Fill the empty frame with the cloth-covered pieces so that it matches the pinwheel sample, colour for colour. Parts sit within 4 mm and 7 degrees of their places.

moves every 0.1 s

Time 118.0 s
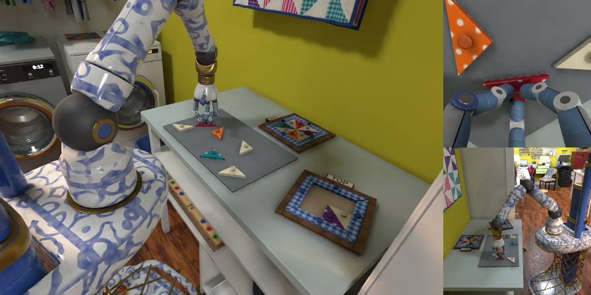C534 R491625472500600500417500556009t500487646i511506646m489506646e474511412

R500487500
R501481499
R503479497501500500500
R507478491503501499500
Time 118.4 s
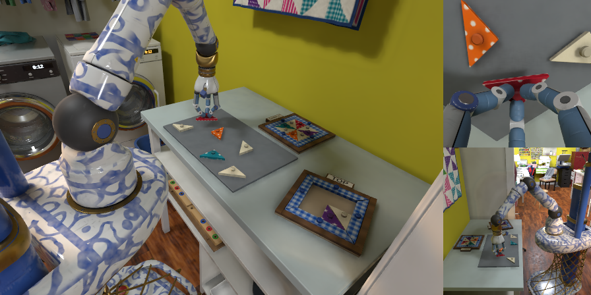C534 R492617471500600501417500556009t500487646i511506646m489506646e473507409

R512480484507504497500
R519483477513510494500
R524487471518516491500
R528492466522522490500
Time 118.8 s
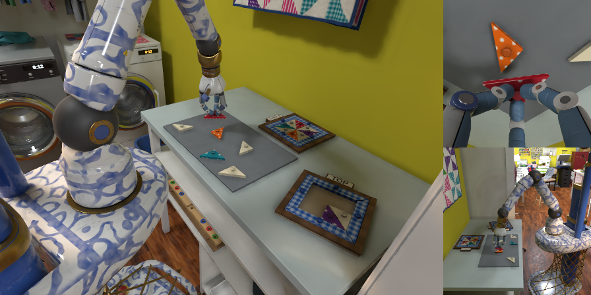C534 R499611463510598518426495567009t500487646i511506646m489506646e469497396

R530495463524527491500
R531498463523529493500
R531499464520529495500
R532500465515528499500
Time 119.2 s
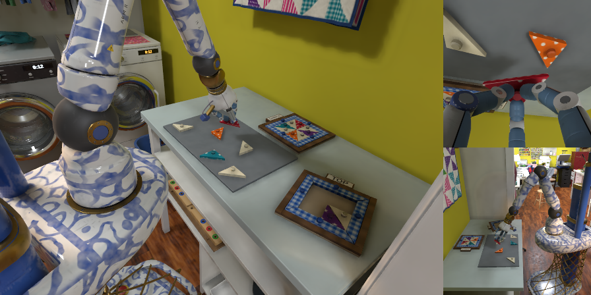C534 R514610447533585541461473588009t500487646i511506646m489506646e464490386

R533500464511528503500
R533500464508528505500
R532499465507528506500
R532499465508528506500
